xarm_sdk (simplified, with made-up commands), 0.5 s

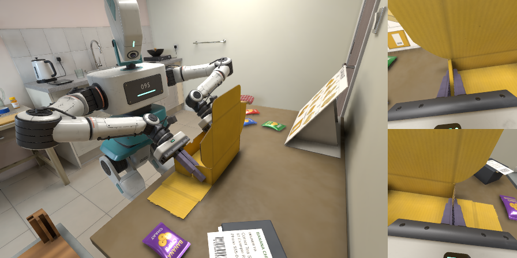R 544 -128 27, 82 7 -57, 9 -100 0, 2. L 539 102 25, 73 6 -69, 9 -100 0, 9. Camera 849 -502 451, -59 67 -45, 78 63 -7
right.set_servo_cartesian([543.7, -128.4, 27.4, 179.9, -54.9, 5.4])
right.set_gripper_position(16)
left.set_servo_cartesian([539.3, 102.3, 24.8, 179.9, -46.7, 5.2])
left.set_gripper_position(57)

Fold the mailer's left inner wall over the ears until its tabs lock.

right.set_servo_cartesian([544.0, -129.0, 26.3, 180.0, -54.8, 5.6])
right.set_gripper_position(0)
left.set_servo_cartesian([539.3, 103.3, 11.1, 180.0, -49.8, 5.3])
left.set_gripper_position(161)
